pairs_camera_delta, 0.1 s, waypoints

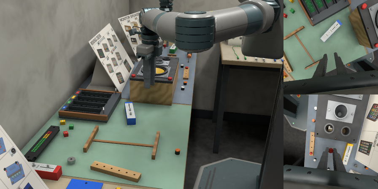R 129 -281 1758, 0 91 42, -99 -7 16, 16. L 30 -44 1251, -1 91 42, 49 -36 79, 26. Base. Camera 1451, 1 -91 -42

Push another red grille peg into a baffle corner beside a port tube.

R: position x=-68 y=+12 z=-14 rotation rx=+0.1 ry=-0.8 rz=+0.5 grip=-16 | L: position x=+0 y=+0 z=+0 rotation rx=-0.1 ry=+0.4 rz=+0.6 | base forward=+0 left=+1 turn_left=+0.0
